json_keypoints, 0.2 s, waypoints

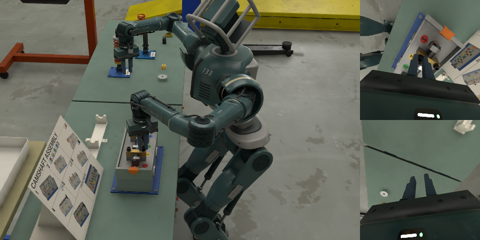R 346 -405 193, 0 0 -100, 97 25 0, 22. L 408 160 160, -1 -1 -100, 100 1 -1, 12. Base. Camera 727 1570 1229, -26 -79 -55, -95 30 2
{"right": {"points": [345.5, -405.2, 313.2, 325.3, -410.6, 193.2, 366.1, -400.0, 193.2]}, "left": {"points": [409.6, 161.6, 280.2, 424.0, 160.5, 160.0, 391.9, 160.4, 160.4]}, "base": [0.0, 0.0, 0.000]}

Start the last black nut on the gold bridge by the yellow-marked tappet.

{"right": {"points": [345.6, -404.9, 312.9, 325.4, -410.3, 192.9, 366.1, -399.7, 192.9]}, "left": {"points": [409.7, 161.6, 275.4, 417.9, 160.7, 155.2, 397.9, 160.5, 155.5]}}
